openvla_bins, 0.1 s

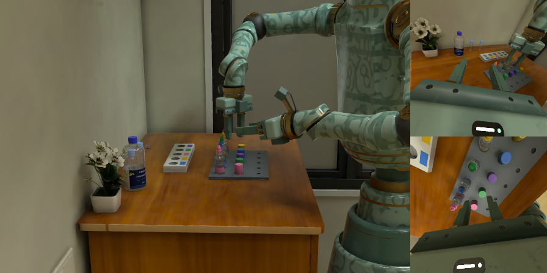R 92 -7 1622, 2 97 25, 80 -17 58, 38. L 110 -20 1360, -75 6 65, 63 -20 75, 52. Base. Camera 520, -2 -97 -25

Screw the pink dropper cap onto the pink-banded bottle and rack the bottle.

130 144 120 127 90 118 87 128 128 128 128 128 128 120 128 128 128
